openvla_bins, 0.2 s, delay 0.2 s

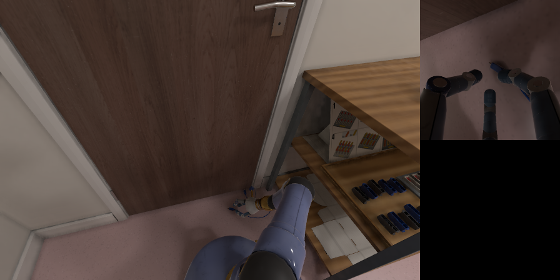R 161 393 1102, -64 34 69, 66 70 28, 26, tips 0 -21 147, 18 11 147, -18 10 147. Base. Head -15 44. Camera 1109, 0 -72 -69

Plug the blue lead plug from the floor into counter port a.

128 128 128 128 128 128 47 128 128 128 128 128 128 128 128 128 128 128 128 128 128
